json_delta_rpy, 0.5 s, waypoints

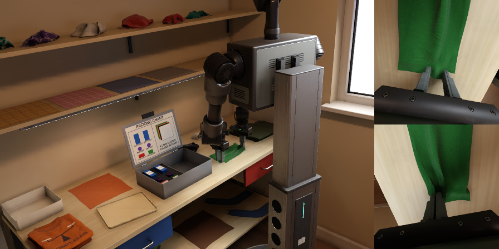R 468 -164 812, 0 0 -100, 95 32 0, 2. L 421 37 794, 0 -1 -100, -99 -17 0, 28. Base. Camera -1119 1072 1746, 82 -44 -36, -50 -86 -7

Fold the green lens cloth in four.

{"right": {"position": {"x": 0.3, "y": 0.0, "z": -0.2}, "grip": 0.00}, "left": {"position": {"x": -0.6, "y": -0.2, "z": -2.2}, "rotation": {"roll": 0.4, "pitch": -0.2, "yaw": 0.0}, "grip": 0.17}}
